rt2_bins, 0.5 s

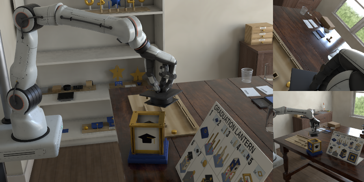R 636 -152 261, 3 -5 -100, 93 37 1, 4, tips 21 53 176, 34 77 178, 9 80 177, -15 61 80, -31 60 72. Base. Camera 405 -1478 778, 9 93 -37, 99 -12 -4

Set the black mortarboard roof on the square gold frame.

0 99 94 131 133 146 196 255 128 128 128 128 128 128 128 128 128 128 128 128 128 128 128 128 128 128
